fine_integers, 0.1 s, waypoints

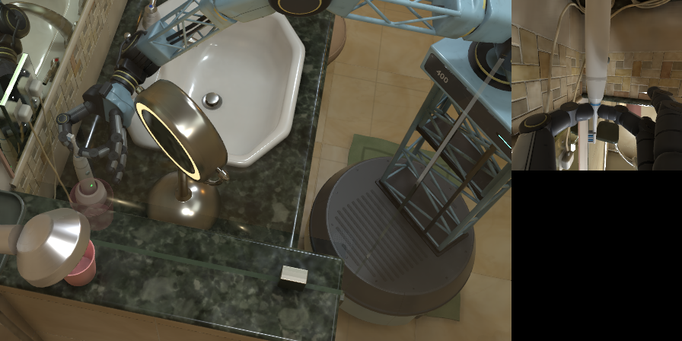R 923 -359 220, 87 48 -12, -49 87 2, 4, tips 0 -17 158, 30 95 176, 0 11 160, -30 95 176. Camera 1070 353 1419, -33 -35 -88, -82 56 8
92337,-35910,21995,-4125,16527,3957,417,0,-1694,15762,3034,9520,17630,0,1053,15970,-3034,9524,17594

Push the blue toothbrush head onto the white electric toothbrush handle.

92299,-35899,21060,-4074,16610,4001,0,0,-68,14762,3034,9503,17642,0,-1568,14134,-3034,9559,17531
